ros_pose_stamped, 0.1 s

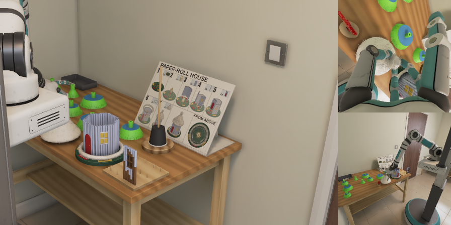R 572 366 141, 66 1 -75, 0 -100 -1, 26, tips 0 -22 145, 100 -32 140, 11 16 145, -13 18 145, -98 -32 140. Base. Camera -641 -921 840, 78 49 -38, 55 -83 5
pose: {position: {x: 0.5717, y: 0.3661, z: 0.1415}, orientation: {x: -0.935, y: 0.000, z: -0.355, w: 0.003}}
gripper: {position: 0.0262}
thumb: {thumb_x: 0.0000, thumb_y: -0.0224, thumb_z: 0.1445}
index: {index_x: 0.0996, index_y: -0.0321, index_z: 0.1398}
middle: {middle_x: 0.0111, middle_y: 0.0157, middle_z: 0.1448}
ring: {ring_x: -0.0127, ring_y: 0.0177, ring_z: 0.1448}
little: {little_x: -0.0983, little_y: -0.0318, little_z: 0.1404}
base: {forward: 0.0000, left: 0.0000, turn_left: 0.000}

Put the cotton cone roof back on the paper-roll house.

pose: {position: {x: 0.5711, y: 0.3663, z: 0.1471}, orientation: {x: -0.935, y: 0.000, z: -0.355, w: 0.003}}
gripper: {position: 0.0117}
thumb: {thumb_x: 0.0000, thumb_y: -0.0186, thumb_z: 0.1426}
index: {index_x: 0.0936, index_y: -0.0301, index_z: 0.1428}
middle: {middle_x: 0.0091, middle_y: 0.0117, middle_z: 0.1428}
ring: {ring_x: -0.0110, ring_y: 0.0150, ring_z: 0.1434}
little: {little_x: -0.0913, little_y: -0.0298, little_z: 0.1444}
